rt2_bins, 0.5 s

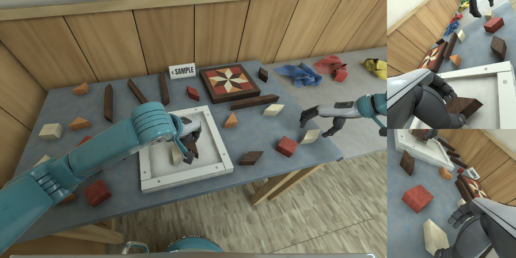R 494 -427 53, 0 1 -100, 62 78 0, 56, tips 15 11 124, 21 82 125, 4 82 125. L 423 10 73, 0 0 -100, -85 53 0, 32, tips 15 -22 124, 21 -69 125, 4 -69 125. Base. Camera 142 0 518, 61 0 -80, 0 -100 0

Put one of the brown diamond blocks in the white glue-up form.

0 128 128 128 128 128 128 108 128 128 128 128 128 128 128 128 128 129 129 112 128 128 128 211 128 128 128 128 128 128 128 128 128 128 128 128
